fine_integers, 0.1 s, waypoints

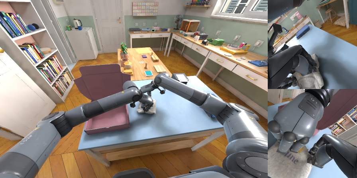R 578 -163 48, 0 0 -100, 28 96 0, 6, tips 16 28 124, 24 49 125, 6 51 125, -13 47 121. L 475 -152 51, -2 -1 -100, 3 100 -1, 0, tips 14 -36 124, 24 -48 124, 6 -53 125, -13 -49 121. Base. Head -9 43. Camera 132 -13 579, 72 -11 -68, -15 -99 0
57766,-16301,4758,-4437,-31094,-66,584,1619,2809,12401,2367,4942,12457,560,5144,12543,-1258,4732,12120,47459,-15248,5065,-491,-31236,186,0,1429,-3594,12433,2358,-4833,12419,560,-5301,12485,-1272,-4877,12119,0,0,0,-1500,7497

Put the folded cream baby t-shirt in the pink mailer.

57804,-16247,6417,-4231,-31123,-102,0,1921,5252,11638,2281,3607,11910,560,4312,12103,-1288,4756,12117,47412,-15280,6624,-282,-31224,200,0,1969,-6583,11186,2266,-3326,11745,560,-4625,12126,-1218,-4801,12097,-4,0,9,-1650,7497
